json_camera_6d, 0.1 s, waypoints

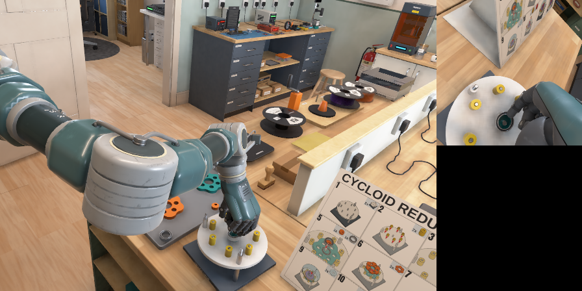R 33 184 773, -35 69 64, 69 65 -33, 28, tips 15 17 125, 15 76 125, 7 43 74, -10 40 66, -22 39 60. Base. Camera 659, 12 -85 -51
{"arm": {"position": [0.033, 0.184, 0.773], "rotation": [0.641, -0.324, 0.695, 0.685, 0.650, -0.329], "gripper": 0.028, "thumb": [0.015, 0.017, 0.125], "index": [0.015, 0.076, 0.125], "middle": [0.007, 0.043, 0.074], "ring": [-0.010, 0.040, 0.066], "little": [-0.022, 0.039, 0.060]}, "base": [0.000, 0.000, 0.000]}

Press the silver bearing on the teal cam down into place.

{"arm": {"position": [0.033, 0.187, 0.774], "rotation": [0.643, -0.325, 0.694, 0.685, 0.650, -0.330], "gripper": 0.029, "thumb": [0.015, 0.016, 0.125], "index": [0.014, 0.077, 0.125], "middle": [0.006, 0.043, 0.074], "ring": [-0.010, 0.041, 0.065], "little": [-0.021, 0.039, 0.060]}, "base": [0.000, -0.001, -0.001]}
